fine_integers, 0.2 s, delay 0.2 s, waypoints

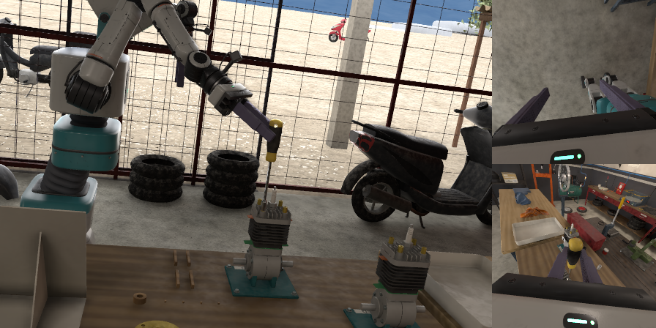R 507 -480 402, 71 -50 -49, -57 -82 0, 30. L 324 298 416, 0 0 -100, 0 -100 0, 128. Base. Camera 190 -1718 638, 20 95 -24, 98 -17 14
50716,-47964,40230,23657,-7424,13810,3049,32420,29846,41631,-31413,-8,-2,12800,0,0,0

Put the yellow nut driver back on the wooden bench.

50711,-48054,40323,25394,-4203,15024,1953,32323,29963,41651,-31418,-8,-7,12800,58,-1,0
